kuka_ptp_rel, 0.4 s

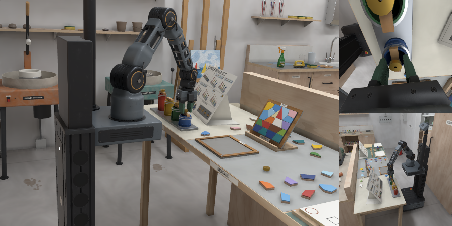R joints -25 32 114 0 34 -67, 434 173 943, -1 0 -100, 100 4 -1, 34. Torso joints 583. Base. Camera -442 -1441 1426, 42 87 -27, 90 -42 5

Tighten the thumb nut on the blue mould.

PTP_REL {A1 -0.01, A2 0.07, A3 -0.08, A4 0.02, A5 0.06, A6 -47.03}
